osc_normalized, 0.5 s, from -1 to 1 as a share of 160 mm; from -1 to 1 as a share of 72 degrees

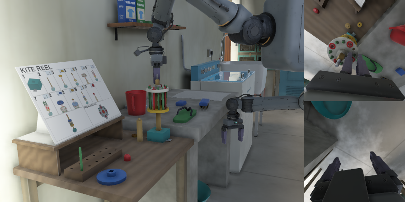R 389 51 598, 0 0 -100, 0 -100 0, 94. L 326 508 969, 0 0 -100, 96 -26 0, 17. Base. Camera -897 925 1147, 93 -30 -21, -31 -95 -3

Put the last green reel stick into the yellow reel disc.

[0.000, 0.000, 0.000, 0.000, 0.000, 0.000, -1.00, 0.054, 0.612, 0.034, -0.001, -0.001, 0.058, 0.63, 0.000, 0.000, 0.000]
